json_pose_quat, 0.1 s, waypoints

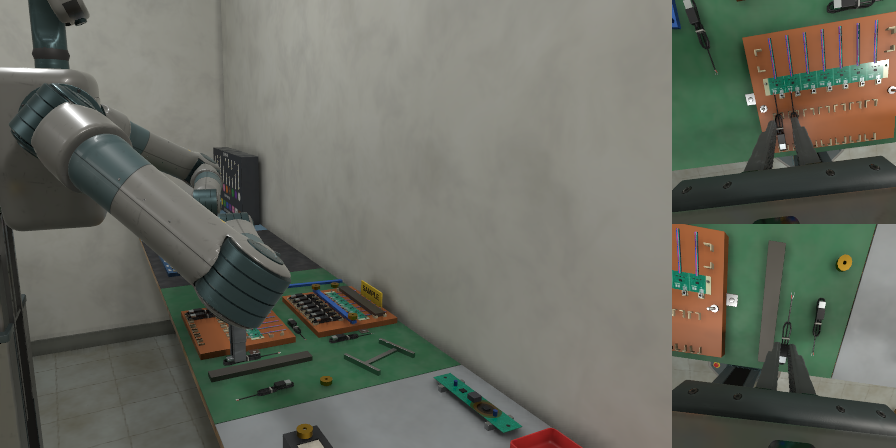R 357 -218 66, 1 0 -100, 5 -100 0, 14. L 363 132 61, 1 0 -100, 4 -100 0, 27. Base. Camera 153 -1203 565, 38 90 -22, 92 -39 1
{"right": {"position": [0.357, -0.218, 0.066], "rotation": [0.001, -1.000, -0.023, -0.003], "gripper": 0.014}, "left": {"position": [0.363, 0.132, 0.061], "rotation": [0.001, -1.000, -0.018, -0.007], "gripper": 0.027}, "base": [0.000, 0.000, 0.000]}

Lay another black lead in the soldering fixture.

{"right": {"position": [0.343, -0.109, 0.070], "rotation": [-0.001, -1.000, -0.023, -0.003], "gripper": 0.000}, "left": {"position": [0.476, 0.203, 0.061], "rotation": [0.000, -1.000, -0.017, -0.008]}, "base": [0.001, 0.000, 0.000]}
